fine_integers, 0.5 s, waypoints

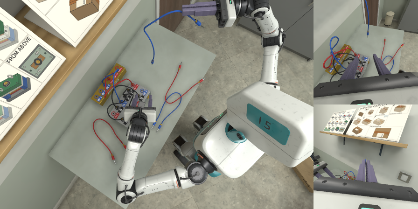R 538 -102 570, 64 76 -5, 77 -64 0, 4. L 462 190 294, 51 -49 -71, -69 -72 0, 56. Base. Camera 255 284 1085, 17 -15 -97, -66 -75 0
53792,-10209,57044,-17559,-8183,-16635,436,46236,19033,29399,24730,-9976,10264,5618,0,0,0

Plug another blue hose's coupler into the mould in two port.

48193,-3388,59535,-16974,-8144,-16751,0,44427,14513,23129,23159,-12172,9592,5618,-2,3,3
